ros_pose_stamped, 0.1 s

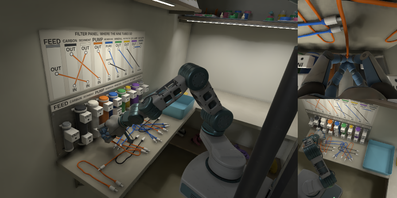R 573 284 934, 70 21 -68, 24 83 51, 5, tips 0 -15 154, 14 0 154, 0 8 152, -7 0 152. Base. Camera -101 664 1472, 64 -65 -40, -68 -72 8
pose: {position: {x: 0.5730, y: 0.2835, z: 0.9336}, orientation: {x: 0.214, y: 0.892, z: 0.202, w: 0.343}}
gripper: {position: 0.0047}
thumb: {thumb_x: 0.0000, thumb_y: -0.0153, thumb_z: 0.1540}
index: {index_x: 0.0141, index_y: 0.0000, index_z: 0.1544}
middle: {middle_x: 0.0000, middle_y: 0.0084, middle_z: 0.1517}
ring: {ring_x: -0.0075, ring_y: 0.0000, ring_z: 0.1518}
base: {forward: 0.0000, left: 0.0000, turn_left: 0.000}

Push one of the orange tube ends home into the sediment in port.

pose: {position: {x: 0.5803, y: 0.2843, z: 0.9363}, orientation: {x: 0.209, y: 0.853, z: 0.242, w: 0.414}}
gripper: {position: 0.0000}
thumb: {thumb_x: 0.0000, thumb_y: 0.0141, thumb_z: 0.1320}
index: {index_x: -0.0291, index_y: 0.0000, index_z: 0.1133}
middle: {middle_x: 0.0000, middle_y: -0.0285, middle_z: 0.1158}
ring: {ring_x: 0.0294, ring_y: 0.0000, ring_z: 0.1150}
base: {forward: 0.0002, left: 0.0000, turn_left: 0.000}
